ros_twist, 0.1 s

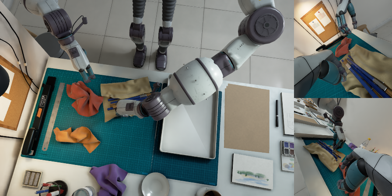R 551 -238 102, 6 9 -99, 87 49 10, 40, tips 21 27 153, 30 88 154, 6 88 154. L 702 -35 34, 1 -5 -100, -7 100 -5, 0, tips 21 -52 154, 30 -64 155, 6 -64 154. Base. Camera 924 79 1038, -29 -3 -96, -14 99 1

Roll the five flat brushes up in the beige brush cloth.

right_twist: {linear: {x: 0.043, y: 0.069, z: -0.030}, angular: {x: -0.25, y: 0.45, z: -0.27}}
right_gripper: {position: 0.036}
right_thumb: {thumb_x: 0.000, thumb_y: 0.000, thumb_z: 0.000}
right_index: {index_x: 0.000, index_y: 0.000, index_z: 0.000}
right_middle: {middle_x: 0.000, middle_y: 0.000, middle_z: 0.000}
left_twist: {linear: {x: 0.000, y: 0.000, z: 0.000}, angular: {x: 0.00, y: 0.00, z: 0.00}}
left_gripper: {position: 0.000}
left_thumb: {thumb_x: 0.000, thumb_y: 0.000, thumb_z: 0.000}
left_index: {index_x: 0.000, index_y: 0.000, index_z: 0.000}
left_middle: {middle_x: 0.000, middle_y: 0.000, middle_z: 0.000}
cmd_vel: {linear: {x: 0.000, y: 0.000}, angular: {z: 0.00}}
